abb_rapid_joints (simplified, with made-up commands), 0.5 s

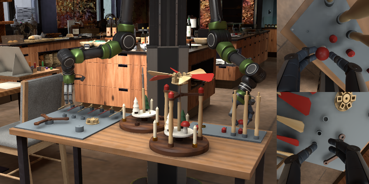R joints 57 0 85 -31 -103 -62, 228 -540 99, 7 0 -100, 100 3 7, 29, tips 0 -24 146, 12 22 147, -12 22 146. L joints 19 7 67 38 -80 80, 470 293 43, -5 4 -100, 29 -96 -5, 29, tips 0 23 144, 12 -23 146, -12 -23 146. Torso joints 835. Base. Camera 2119 -200 539, -98 1 -21, 1 100 -1
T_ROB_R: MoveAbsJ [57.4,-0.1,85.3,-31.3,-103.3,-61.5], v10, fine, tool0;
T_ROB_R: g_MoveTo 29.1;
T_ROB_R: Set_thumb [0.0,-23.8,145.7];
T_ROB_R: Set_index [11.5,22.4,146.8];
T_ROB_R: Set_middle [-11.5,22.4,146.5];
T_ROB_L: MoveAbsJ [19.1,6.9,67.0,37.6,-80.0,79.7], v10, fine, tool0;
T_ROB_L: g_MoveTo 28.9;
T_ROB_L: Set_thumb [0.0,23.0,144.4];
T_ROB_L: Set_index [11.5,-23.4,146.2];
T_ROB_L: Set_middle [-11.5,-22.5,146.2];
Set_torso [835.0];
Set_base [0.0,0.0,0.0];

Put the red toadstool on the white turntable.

T_ROB_R: MoveAbsJ [57.5,-0.1,85.3,-31.3,-103.2,-61.6], v10, fine, tool0;
T_ROB_R: Set_thumb [0.0,-24.0,146.0];
T_ROB_R: Set_index [11.5,22.3,146.8];
T_ROB_R: Set_middle [-11.5,22.5,146.4];
T_ROB_L: MoveAbsJ [16.3,-1.8,84.3,39.3,-82.5,89.3], v150, fine, tool0;
T_ROB_L: g_MoveTo 14.0;
T_ROB_L: Set_thumb [0.0,8.4,139.6];
T_ROB_L: Set_index [11.5,-10.7,142.3];
T_ROB_L: Set_middle [-11.5,-11.2,142.3];
Set_base [0.0,0.1,0.0];
